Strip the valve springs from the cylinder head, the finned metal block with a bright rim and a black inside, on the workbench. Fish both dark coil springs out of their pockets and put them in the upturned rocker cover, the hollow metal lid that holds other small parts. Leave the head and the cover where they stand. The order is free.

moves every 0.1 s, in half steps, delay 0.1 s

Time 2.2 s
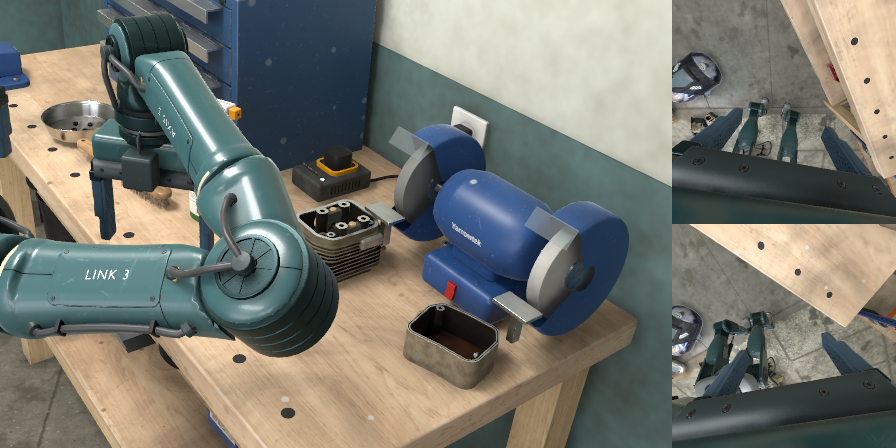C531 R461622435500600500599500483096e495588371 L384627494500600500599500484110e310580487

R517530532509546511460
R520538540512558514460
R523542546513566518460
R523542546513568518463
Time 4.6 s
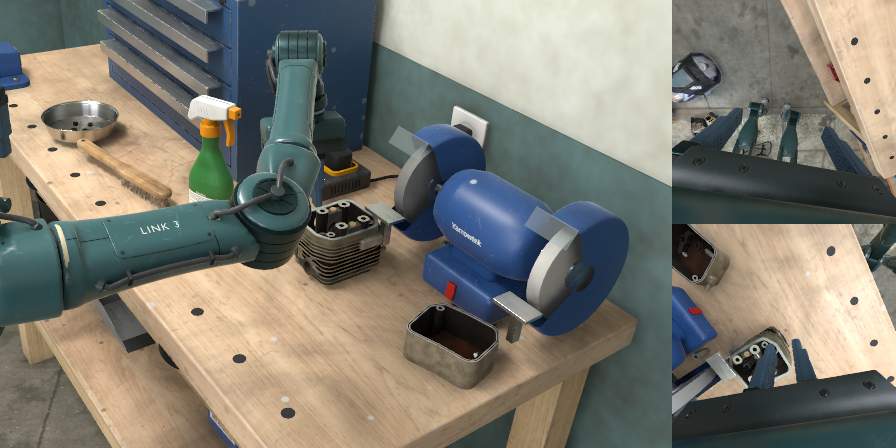C531 R502645504513598484402510482023e486611442 L384627494500600500599500484110e310581487

R528508543495556482500
R527514536498546484500
R519524526500532489500
R515530517500520492500
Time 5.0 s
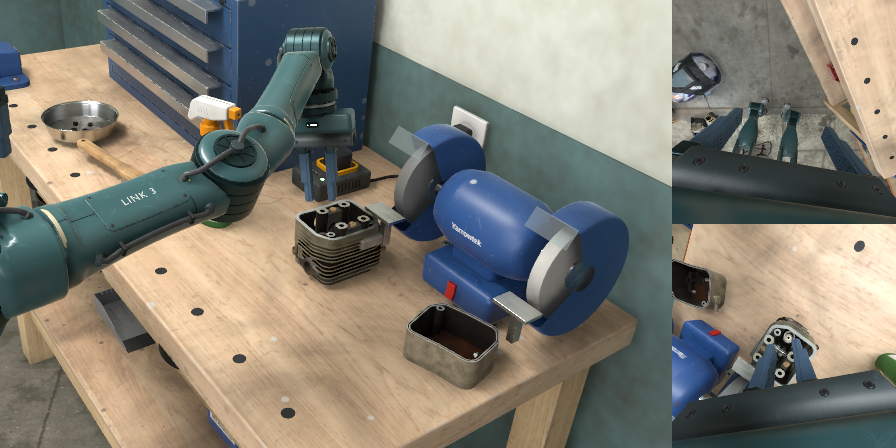C531 R506647512517596476403521515023e476608453 L384627494500600500599500484110e310581487

R509526508
R504518504
R503508500501500499500
R501502501
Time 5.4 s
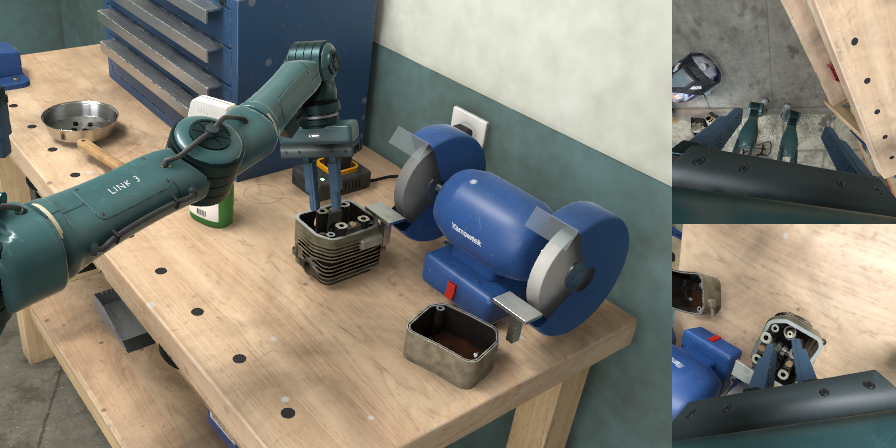C531 R508653514518595475406524524023e470607458 L384627494500600500599500484110e310581487

hold
hold
hold
R499500499
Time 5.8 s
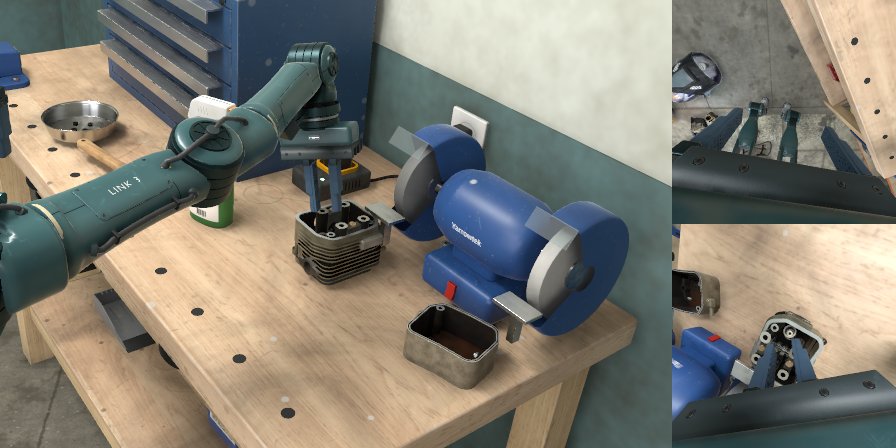C531 R508653514518595475406524524023e470608458 L384627494500600500599500484110e310581487

R499502499
R496506496500498500500
R494510495
R497514494500498500500
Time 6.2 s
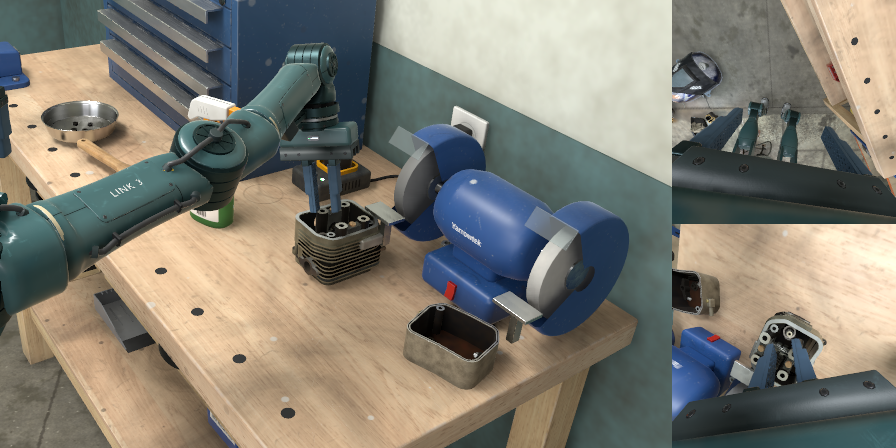C531 R507653514519595475406525524023e472609457 L384627494500600500599500484110e310581487

R498516496
R499514499
R501512501
R503510500
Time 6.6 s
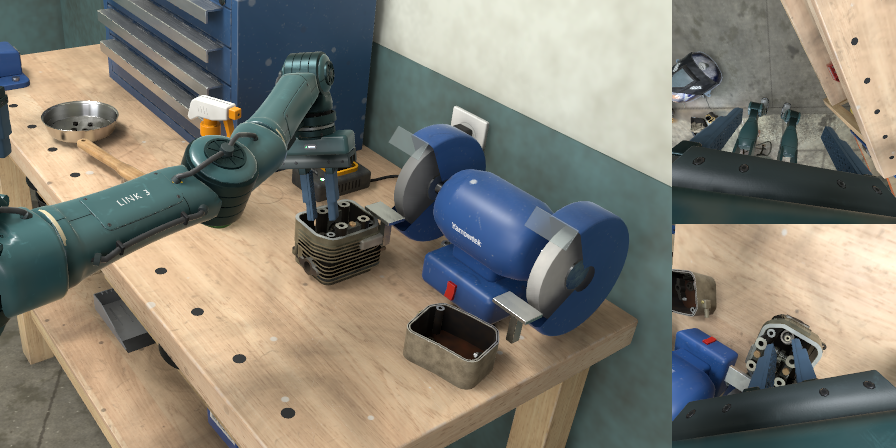C531 R507656513519595475406524523023e474611455 L384627494500600500599500484110e310581487

R503512500
R501516501
R500520500
R501524499
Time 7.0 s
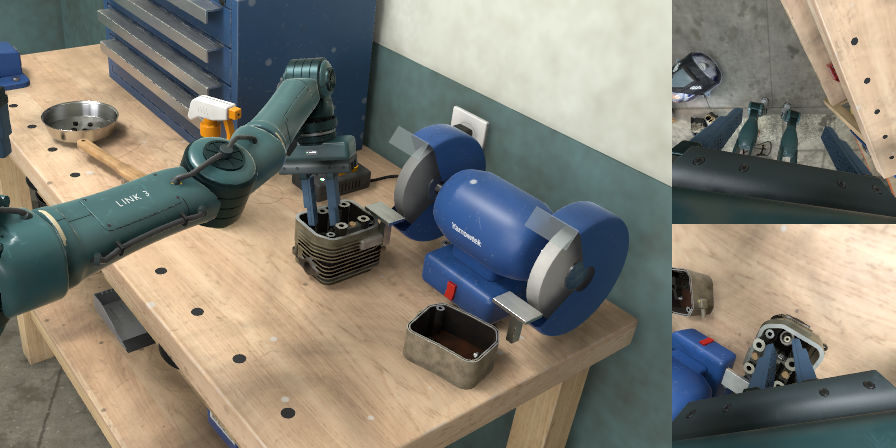C531 R507659513519595475406524523023e474612455 L384627494500600500599500484110e310581487

R501524499
R501520499
R501516499
hold
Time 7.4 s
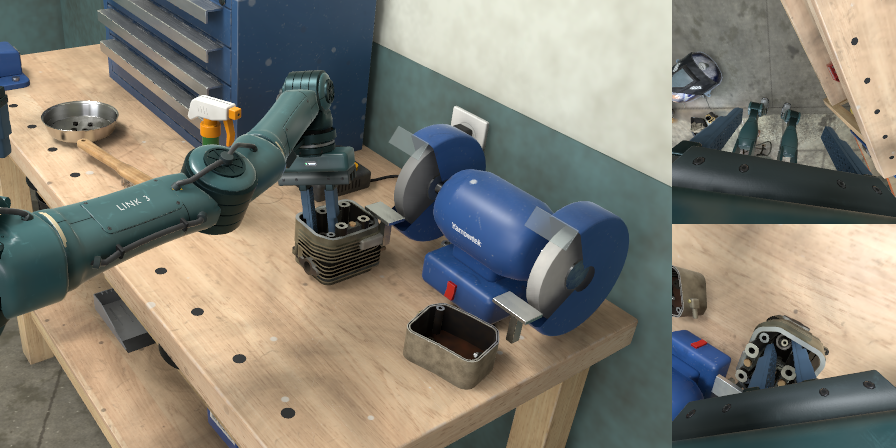C531 R507664513519595475406524523023e474615455 L384627494500600500599500484110e310581487

R500506497
R501504499500500500494
R501502499
R500500500
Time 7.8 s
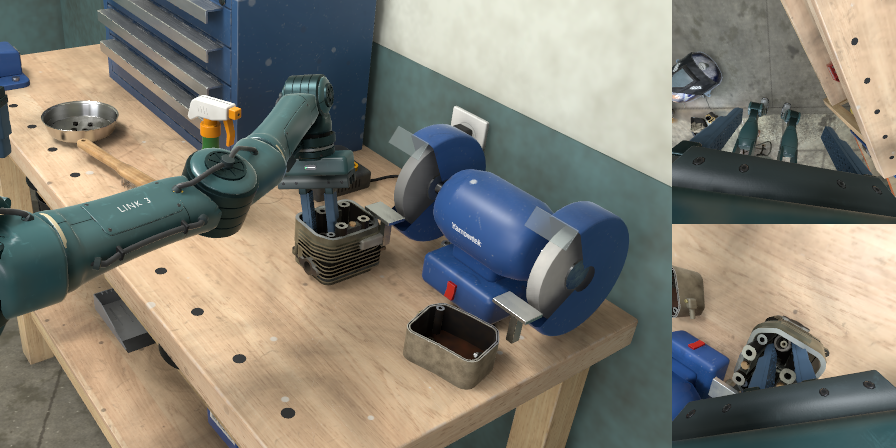C531 R507665513519595475406524523021e474615455 L384627494500600500599500484110e310581487

hold
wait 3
R500498500
R500494500
R500490500
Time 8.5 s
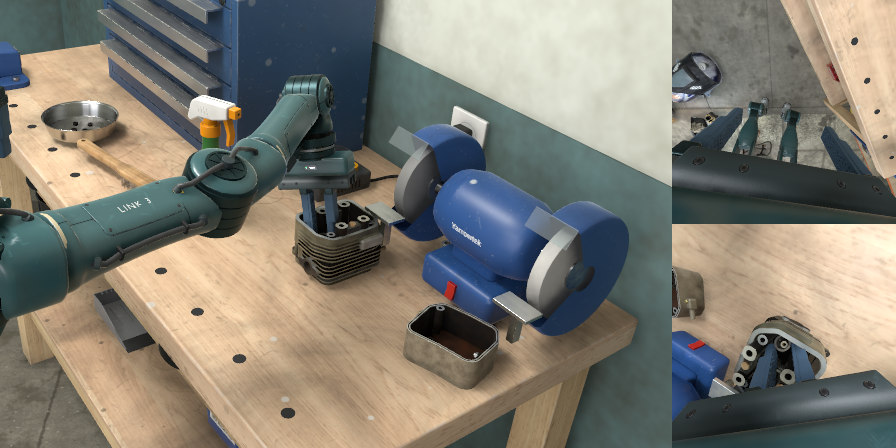C531 R507665513519595475406524523021e474615454 L384627494500600500599500484110e310581487

R500482500
R500474500
R497464500
R499456499
